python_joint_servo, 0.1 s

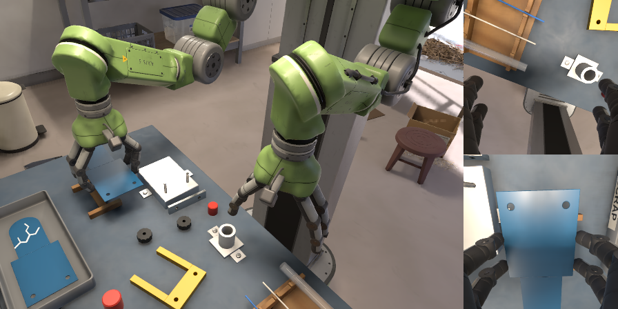R joints -7 -10 43 83 115 154 130, 465 -151 892, 1 0 -100, 99 -15 1, 79, tips 19 -48 147, 18 46 147, -18 47 147, -18 -48 147. L joints 0 -54 85 81 119 149 -138, 360 198 943, 0 0 -100, 23 -97 0, 126, tips 18 74 147, 18 -74 147, -18 -74 147, -18 74 147. Torso joints 747. Base. Camera 705 375 1377, -60 -50 -62, -67 74 5
right.servo_j([-0.121, -0.169, 0.742, 1.445, 2.002, 2.688, 2.276])
right.gripper.move(0.079)
right.move_thumb(0.019, -0.048, 0.147)
right.move_index(0.018, 0.046, 0.147)
right.move_middle(-0.018, 0.047, 0.147)
right.move_ring(-0.018, -0.048, 0.147)
left.servo_j([0.003, -0.938, 1.490, 1.419, 2.082, 2.595, -2.402])
left.gripper.move(0.126)
left.move_thumb(0.018, 0.074, 0.147)
left.move_index(0.018, -0.074, 0.147)
left.move_middle(-0.018, -0.074, 0.147)
left.move_ring(-0.018, 0.074, 0.147)
torso.move(0.747)
base.move(0.000, 0.000, 0.000)

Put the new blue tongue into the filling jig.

right.servo_j([-0.182, -0.321, 0.803, 1.551, 1.945, 2.753, 2.278])
right.gripper.move(0.064)
right.move_thumb(0.019, -0.045, 0.147)
right.move_index(0.018, 0.040, 0.147)
right.move_middle(-0.018, 0.040, 0.147)
right.move_ring(-0.018, -0.040, 0.147)
left.servo_j([0.003, -0.937, 1.490, 1.419, 2.082, 2.595, -2.401])
